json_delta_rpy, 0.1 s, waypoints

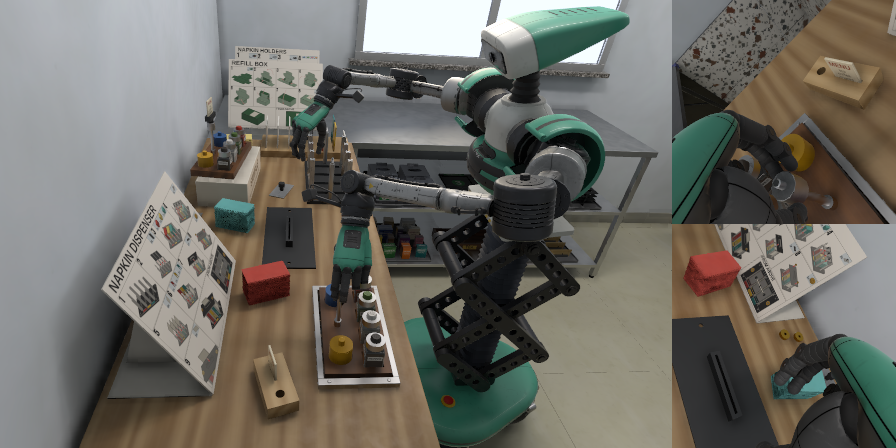R 558 -135 233, 1 0 -100, 76 65 0, 51, tips 15 13 124, 24 80 125, 6 80 125, -10 40 66, -22 39 59. L 502 331 129, 0 -1 -100, -17 -99 0, 28, tips 15 -26 124, 24 -69 126, 6 -68 125, -10 -41 66, -22 -39 59. Base. Camera 611 1064 751, -10 -84 -53, -99 8 7

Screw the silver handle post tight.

{"right": {"position": {"x": 0.1, "y": 0.0, "z": 0.4}, "rotation": {"roll": -0.1, "pitch": 0.0, "yaw": 0.2}, "grip": 0.53, "thumb": {"thumb_x": 0.1, "thumb_y": -1.2, "thumb_z": 0.0}, "index": {"index_x": 0.0, "index_y": 0.1, "index_z": 0.0}, "middle": {"middle_x": 0.0, "middle_y": -0.3, "middle_z": 0.0}, "ring": {"ring_x": -0.1, "ring_y": 0.1, "ring_z": -0.7}, "little": {"little_x": 0.8, "little_y": 0.5, "little_z": -1.4}}, "left": {"position": {"x": -0.7, "y": 1.3, "z": 0.9}, "rotation": {"roll": 0.3, "pitch": 0.4, "yaw": -1.0}, "grip": 0.18, "thumb": {"thumb_x": 0.0, "thumb_y": -4.0, "thumb_z": 0.0}, "index": {"index_x": 0.0, "index_y": 7.1, "index_z": 0.0}, "middle": {"middle_x": 0.0, "middle_y": 5.0, "middle_z": 0.0}, "ring": {"ring_x": -0.1, "ring_y": 0.8, "ring_z": -0.6}, "little": {"little_x": 0.4, "little_y": 0.7, "little_z": -0.8}}, "base": {"forward": 0.0, "left": -0.4, "turn_left": 0.0}}
